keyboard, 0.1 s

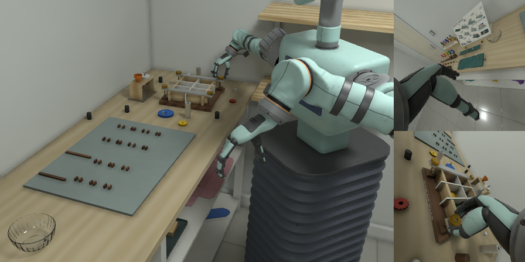R 130 740 1920, 0 100 -2, -95 0 -32, 29, tips 12 19 104, 20 61 105, 5 60 105. L 99 466 716, 0 100 0, 91 0 43, 81, tips 13 10 103, 18 -89 104, 3 -90 105. Base. Camera 828, 1 48 88, 100 -2 0

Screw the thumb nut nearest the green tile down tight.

R> a1 r1 s1 q2 L> a1
